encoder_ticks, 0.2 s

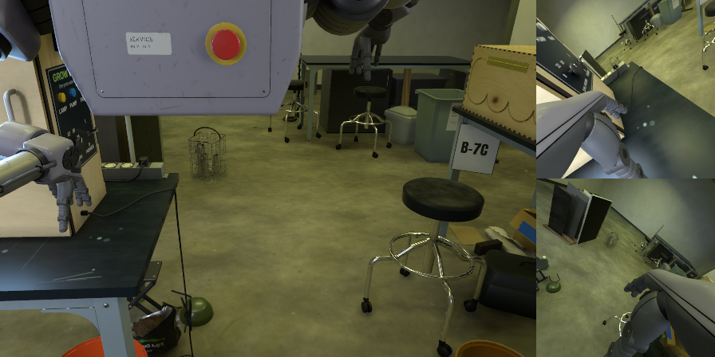R joints -18 115 130 58 -38 68, 487 -386 370, 0 0 -100, 100 0 0, 96, tips 15 -12 123, 26 105 124, 5 106 125, -16 106 122, -40 102 103. L joints -51 19 142 1 -54 18, 226 306 104, 0 0 -100, -100 0 0, 96, tips 15 12 123, 26 -105 124, 5 -106 125, -16 -106 122, -40 -102 103. Torso joints 606. Base. Camera -575 -70 526, 92 -6 -40, -6 -100 1
1847,3354,3522,2704,1611,2827,96,15,-12,123,26,105,124,5,106,125,-16,106,122,-40,102,103,1469,2261,3662,2058,1435,2254,96,15,12,123,26,-105,124,5,-106,125,-16,-106,122,-40,-102,103,606,0,0,2048

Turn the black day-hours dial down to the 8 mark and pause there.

1851,3351,3520,2710,1608,2818,96,15,-12,123,26,105,124,5,106,125,-16,106,122,-40,102,103,1475,2244,3663,2061,1429,2237,96,15,12,123,26,-105,124,5,-106,125,-16,-106,122,-40,-102,103,606,0,-8,2050
